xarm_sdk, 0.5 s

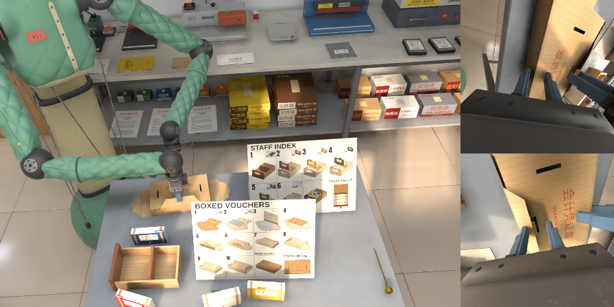R 743 174 68, -5 2 -100, -91 42 5, 36. L 645 220 43, 49 -23 -84, 77 -35 54, 29. Base. Camera 1770 -182 1372, -60 36 -72, 56 83 -5
right.set_servo_cartesian([743.4, 173.8, 67.6, 177.0, -0.2, -114.6])
right.set_gripper_position(279)
left.set_servo_cartesian([645.0, 219.7, 43.4, 147.1, 0.2, 65.6])
left.set_gripper_position(224)
base.move(0.0, 0.0, 0.0)

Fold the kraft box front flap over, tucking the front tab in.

right.set_servo_cartesian([742.7, 174.5, 62.4, 177.0, -0.2, -114.6])
right.set_gripper_position(277)
left.set_servo_cartesian([646.2, 219.6, 42.9, 147.1, 0.2, 65.6])
left.set_gripper_position(220)
base.move(0.0, 0.1, 0.0)
